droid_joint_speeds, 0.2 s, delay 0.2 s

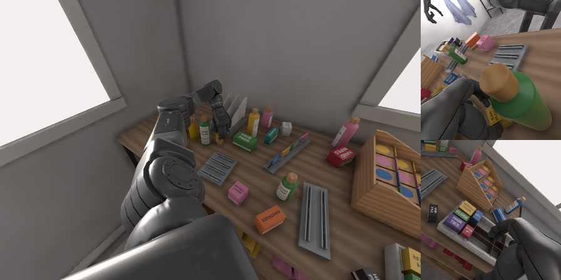R joints 94 71 -76 127 -98 68 -151, 414 -220 214, 0 1 -100, 86 50 0, 70, tips 15 4 125, 24 89 126, 6 89 125, -10 40 66, -22 39 60. L joints 53 76 -49 41 112 -107 -127, 314 635 58, 0 0 -100, 3 100 0, 39, tips 15 -20 125, 24 -73 126, 6 -74 125, -10 -40 66, -21 -39 60. Torso joints 267. Base. Head 67 40. Camera 55 80 564, 26 70 -66, 92 -40 -6

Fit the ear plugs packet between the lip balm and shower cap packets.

[0.00, 0.00, 0.00, 0.00, 0.00, 0.00, 0.00, 0.27, 0.000, 0.000, 0.000, 0.000, 0.000, 0.000, 0.000, 0.000, 0.000, 0.000, 0.000, 0.000, 0.000, 0.000, 0.000, 0.00, 0.00, 0.00, 0.00, 0.00, 0.00, 0.00, 0.84, 0.002, -0.028, -0.008, -0.004, 0.006, -0.001, 0.000, 0.004, -0.003, 0.000, -0.003, -0.011, 0.001, 0.000, -0.014, 0.000, 0.000, 0.000, 0.00, 0.00, 0.00]
